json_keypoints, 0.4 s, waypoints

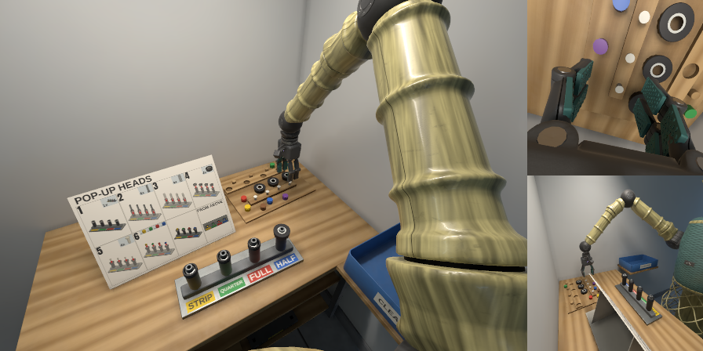R 798 -415 117, -1 -1 -100, 99 16 -1, 64. Base. Camera 129 -33 713, 72 -30 -63, -38 -93 0
{"arm": {"points": [799.7, -414.0, 236.6, 756.9, -421.8, 117.2, 839.6, -408.3, 116.1]}, "base": [0.0, 0.0, 0.000]}

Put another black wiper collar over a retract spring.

{"arm": {"points": [878.3, -459.7, 196.8, 842.0, -482.0, 77.1, 914.0, -439.2, 76.6]}, "base": [-0.1, 0.0, 0.000]}
